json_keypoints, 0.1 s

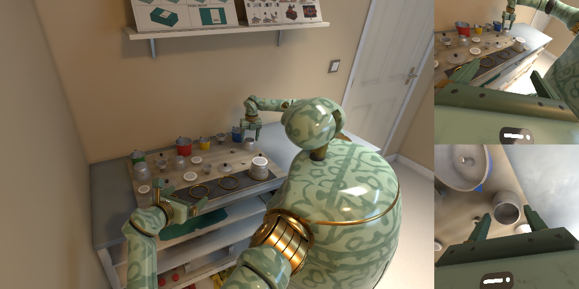R 529 -470 933, 0 0 -100, -73 -68 0, 71. L 401 181 1090, 16 -94 -32, -98 -17 2, 110. Base. Camera -4 592 1637, 49 -69 -53, -81 -58 0
{"right": {"points": [529.4, -470.4, 1053.4, 562.7, -439.1, 933.5, 495.9, -500.9, 933.3]}, "left": {"points": [381.8, 293.1, 1127.5, 336.8, 169.5, 1090.9, 464.8, 192.2, 1088.1]}, "base": [0.0, 0.0, 0.000]}

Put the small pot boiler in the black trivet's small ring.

{"right": {"points": [529.7, -470.4, 1053.0, 548.3, -452.7, 933.0, 510.9, -487.3, 932.9]}, "left": {"points": [381.9, 292.8, 1127.5, 337.0, 169.3, 1090.9, 464.9, 191.9, 1088.2]}}
